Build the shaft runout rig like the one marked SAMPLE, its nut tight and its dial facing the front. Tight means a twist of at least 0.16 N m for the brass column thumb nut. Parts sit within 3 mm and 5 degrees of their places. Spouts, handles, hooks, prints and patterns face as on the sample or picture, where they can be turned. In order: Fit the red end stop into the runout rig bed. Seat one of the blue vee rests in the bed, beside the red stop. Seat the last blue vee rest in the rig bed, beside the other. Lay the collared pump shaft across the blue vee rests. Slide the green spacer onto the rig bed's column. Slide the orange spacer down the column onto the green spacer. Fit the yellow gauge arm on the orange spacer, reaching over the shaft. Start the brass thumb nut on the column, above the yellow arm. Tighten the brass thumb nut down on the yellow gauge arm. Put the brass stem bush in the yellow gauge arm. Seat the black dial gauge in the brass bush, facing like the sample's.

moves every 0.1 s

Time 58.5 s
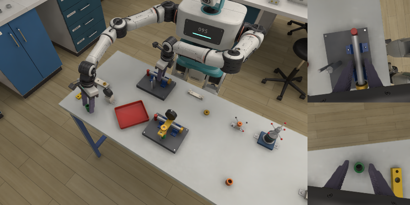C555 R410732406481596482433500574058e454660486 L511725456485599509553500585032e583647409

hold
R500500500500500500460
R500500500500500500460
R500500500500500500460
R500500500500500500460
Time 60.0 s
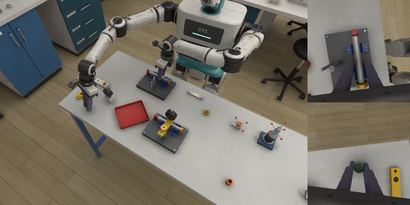C555 R410729406481596482433500574026e454659486 L511721456485598509553500585032e583646409

R508457503 L509474492500499500500
R517453507 L518478481500496500500e524486488
R526456511 L528485469501493500500e537489481
R534462514 L533490462501490501500
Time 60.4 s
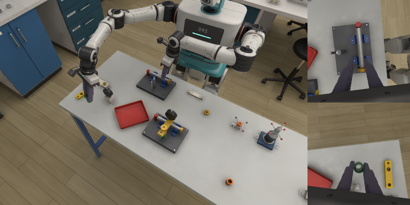C555 R417710408480596482433500574026e451650493 L518712447484598508548500587032e594640403

R540468516 L534493460501486502526
R543475518 L533495459501484502500
R546479518 L532496458501484501500
R548484519e498488516 L532497456500484501500
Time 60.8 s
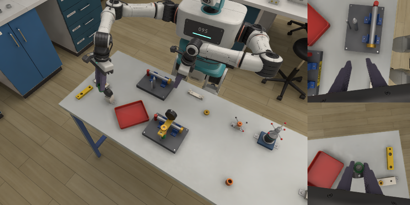C555 R435698416480596481433500574026e449644503 L533709430479598506528500596053e616640396

R549487520 L531498455500484501500
R550490520 L530498455500484501500
R550491520 L529498455500484501500
R551494520 L528499454500484502500e540503504
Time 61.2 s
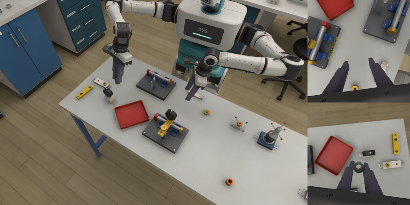C555 R457693424480596482433500574026e448640508 L546708410476597501504500600058e636642395

R551495520 L527500452500484502500e536504505
R551496520 L525499452499484502500e532504506
R551497520 L525500452499484502500
R551501520 L524500451499484501500
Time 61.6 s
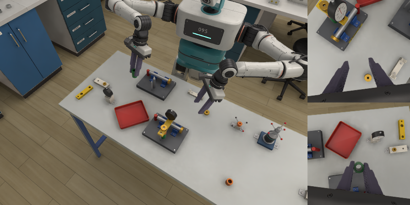C555 R478691433480596482433500574026e449637507 L558708389473596495479500598058e651645397

R550504519e508489486 L523500450499484501500
R546511518e508490485 L521501449499484502500
R539517515 L521502449499483502500
R526521510 L520502449498483502500
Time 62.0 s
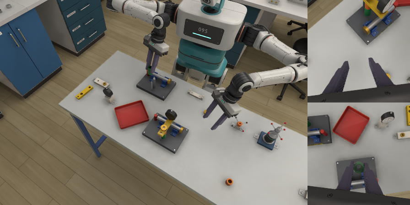C555 R498695441480596482433500574026e453633500 L568708367472595487456499590058e657647399

R513523505 L519502448498484502500
R505519502 L518503447498484501500
R502512500 L517504448498484501500
L515505448498484501500
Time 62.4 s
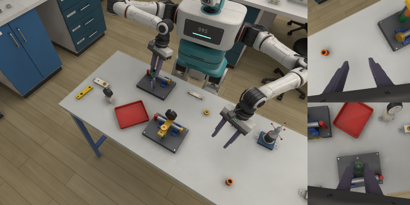C555 R501703442481597482433500574026e453636498 L576710344474594479436499576058e657649398

R500501500 L514507447497484502500e485501494
L513509448497484502500
L512510449497486501500
L509515455498490500500
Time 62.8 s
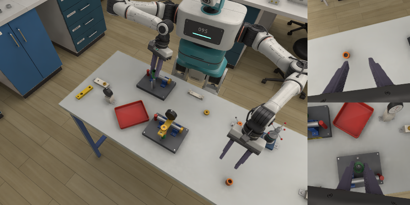C555 R501703442481596482433500574026e453636498 L582714321478593471420500560058e648651395

L507518462499493500500
L504521474
L501522486498499501500
L499517495
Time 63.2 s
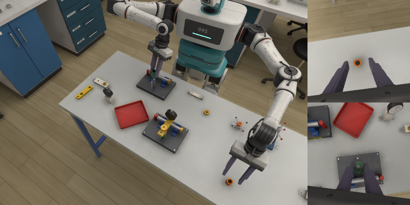C555 R501703442481597482433500574026e453636498 L585723310480593469416500554058e639656393

L500511498499500500500
hold
hold
hold
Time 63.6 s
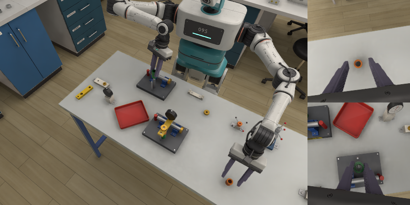C555 R501703442481597482433500574026e453636498 L585726309480593468416500554058e639658393

hold
R500502501
R500504502
R500506502
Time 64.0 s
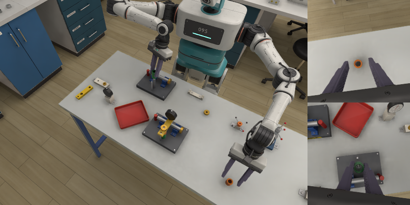C555 R501704443481597482433500574026e453636498 L585725309480593468416500554058e639658393

R500508501
R500509500
R500510500
R500512500
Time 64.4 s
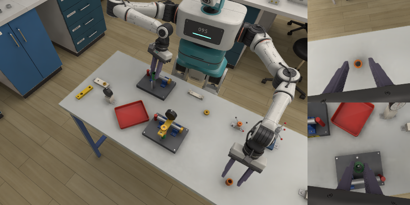C555 R501708443481596482433500574026e452638497 L585725309480593468416500554058e639658393

R500516500
R500521500501500499500
R500524500e499508497
R500525500500500500500
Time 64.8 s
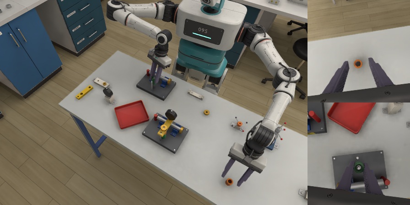C555 R501717443482597483433500574026e452642496 L585725309480593468416500554058e639658393

R501523500
R500518500
R500514501
R500511500
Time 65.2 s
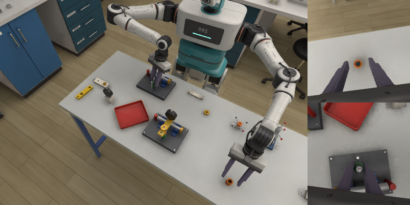C555 R501726443481597482433500574026e451646494 L585725309480593468416500554058e639658393

R500508500
R500504500
hold
hold
R500501500500500500513 L500508498
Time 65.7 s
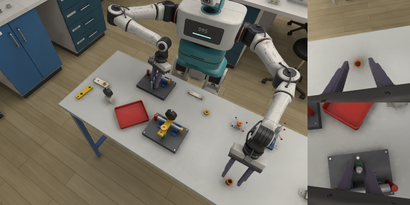C555 R501727443481597483433500574026e451647494 L585725309480593468416500554058e639658393

L501515496
L501519497
L500518498500499500500
L500514499
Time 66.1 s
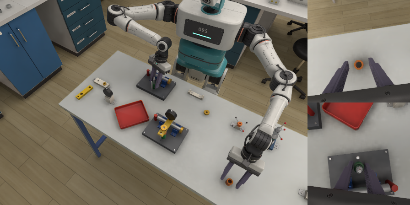C555 R501727443481597483433500574039e451647494 L585733308480593468416500554058e637661393

R500500500 L501510500
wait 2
L500500500
L500500500500500500460
L500500500500500500460
L500500500500500500460
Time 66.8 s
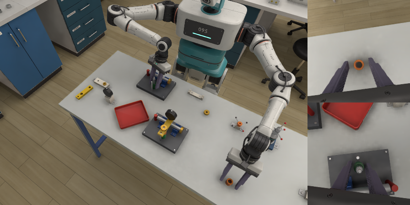C555 R501727443481597483433500574039e451647494 L585735308480593468415500553058e637662393

hold
hold
L500500500500500500460
hold
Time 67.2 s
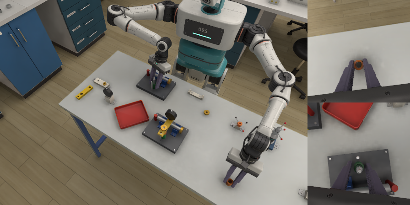C555 R501727443481597483433500574039e451647494 L585735308480593468415500553026e637662393

hold
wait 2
R500493500 L500493500
R500483500 L499485502
R499469500 L494477510
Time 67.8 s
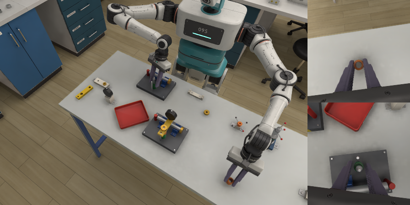C555 R501724443481597482433500574039e451646494 L585732308480593468415500553025e638661393

R497458499 L487475520500501500500
R491453495500499501500 L480477532
R483454491500498501518e500481515 L476480540501502500500
R472461486499498501500e498487518 L474483543501503500500
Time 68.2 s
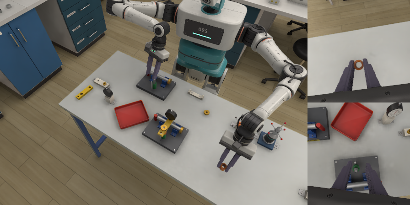C555 R496702440481596482431500573039e451638500 L576721323479593468417500555025e645654394

R463469482499498501500e496495518 L472485544501503500500
R456480481499498501500e495502516 L471487545501503499500
R452489481499498502500 L472488545501503500500
R450496483499498502500 L472489545501503500500e495487501
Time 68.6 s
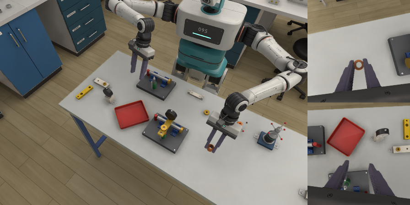C555 R476694432480596480429500570057e449638507 L563715343478593469419500559025e646649395

R449500485498498502500 L472489545501503500500
R448502487498498502500 L472489545500503500500
R447502490498498502500 L472489545500503500500
R447503493 L472490545501503500500
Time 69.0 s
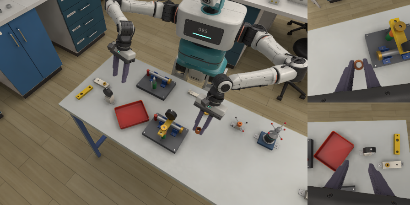C555 R456695427479595478427500568057e447642513 L553711360477593470421501562025e641644395

R447505495499498502500 L471490545501503500500
R447507498499498502500e497506512 L471491545501503500500
R448508501498498502500e498504512 L472491545500503500500
R448510504498498502500 L472491546500503500500e472487503
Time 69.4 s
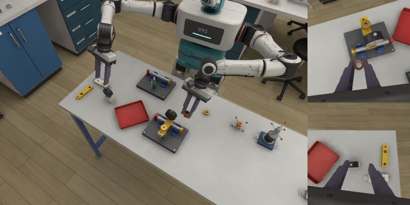C555 R430698426478594475425500566057e445645517 L539707382476593471424501565025e631640395

R449512506498498502500 L472491546500503500500e469485505
R450515508498498502500 L471491545501503500500
R452520510499498502500 L472492545501503500500
R456525511499498502500 L472492545500503501500
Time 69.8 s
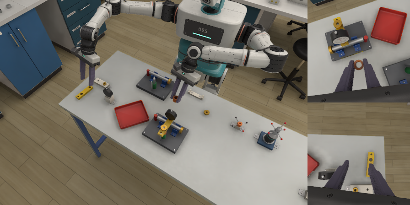C555 R409706430478594473423500563057e445649520 L526703402475593472427501568025e616634398

R461530511498498501500 L472493545500503501500
R469534510 L471493546501503500500
R478536508499499501500 L471494546501503500500
R488532504 L472495545500503500500
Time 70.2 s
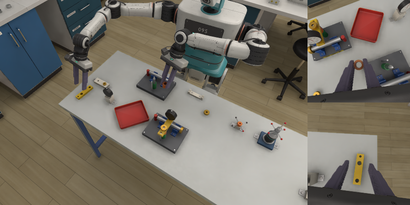C555 R397721434478593471421500562057e444655522 L513700422474593474430500572025e600631404

R496526502 L472497545500503500500
R500518500 L474499542500502501500
R500511500 L477503537500501501500
R500505500 L483508527
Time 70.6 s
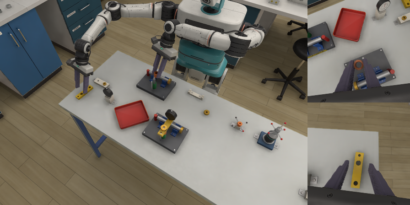C555 R396728434477593471421500562057e444658522 L503701439473593474432501573025e584630414

L489513517
L495513508
L499510502
L500506500500501500500
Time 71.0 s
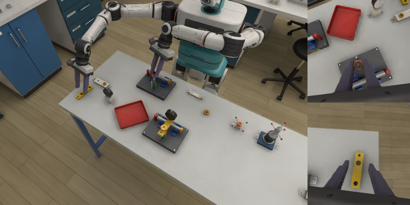C555 R396728434477593471421500562057e444658522 L501705442473593474432500573025e580632416

hold
hold
hold
L500502500
L500504499e501498500
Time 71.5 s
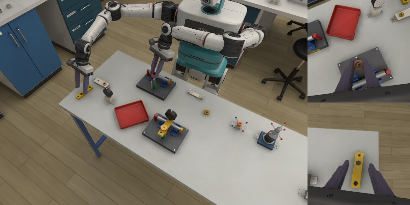C555 R396728434477593471421500562057e444658522 L501706442473593475432500574025e580633416

L500507500
L500508500
L500509500
L500509500
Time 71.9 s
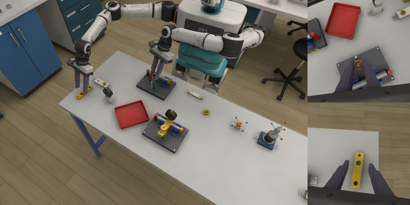C555 R396728434477593471421500562057e444658522 L501710442473593475432500574025e579633416

L500512500
L500515500
L500516500
L500514500
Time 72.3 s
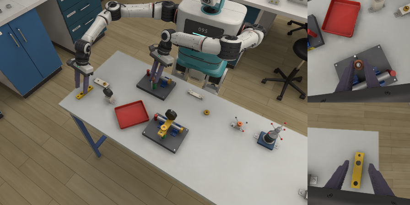C555 R396728434477593471421500562057e444658522 L501716442473593474432500574025e578636416

L500511500
L501508500
L501504500
L500501500
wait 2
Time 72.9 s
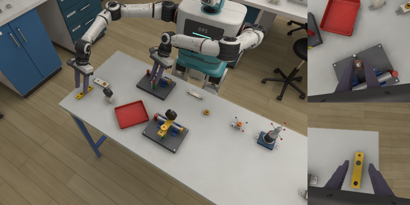C555 R396728434477593471421500562057e444658522 L501719442472593475432500574025e577638416

R499506498 L500501500500500500514
R498511496500500501500
R499514497
R499514499
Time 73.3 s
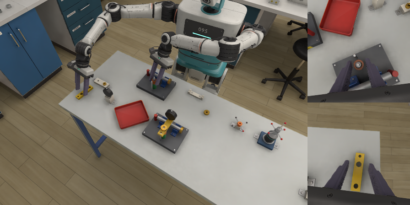C555 R396731433477593471421500562057e444659520 L501719442472593475432500574039e577638416

R499511500
R500508499
hold
R500501500
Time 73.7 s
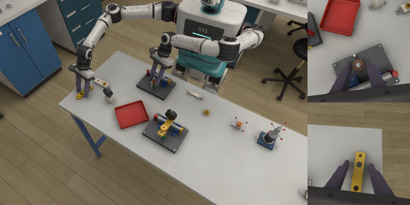C555 R396736433476593471421500562057e444660520 L501719442472593475432500574039e577638416

hold
R500500500500500500460
R500500500500500500460
R500500500500500500460
hold
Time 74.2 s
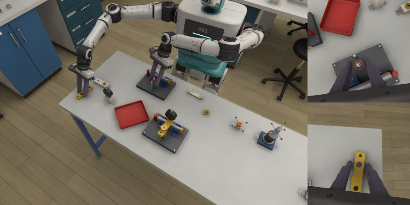C555 R396736433476593471421500562031e444660520 L501719442472593475432500574039e577638416

R500500500500500500460
R500500500500500500490
R500500500500500500490
R500500500500500500490
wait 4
R500492500 L500492500
R502484501 L500483499
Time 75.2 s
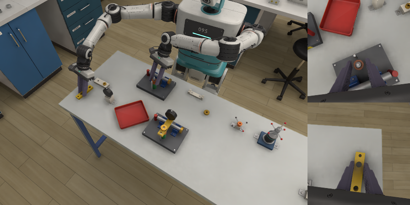C555 R396735433476593471421500562026e444660520 L501718442472593475432500574039e578637416

R510475506 L503471498501500500500
R521472512 L507462496
R533473517500499500500 L518463491502500498500
R541476520 L530471484503500496522
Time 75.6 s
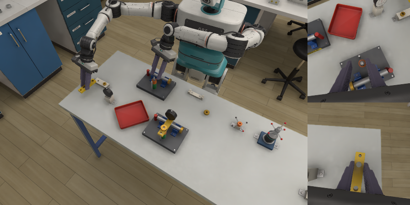C555 R404723438476592470421499561026e444657529 L505704440473593476432500574039e584631414

R546479520500499499500 L539482478504500495500
R548481519501498499500 L544490475504500495500
R549484517501498499500 L547498474505500495500
R550485515500498499500 L548503474505500494500
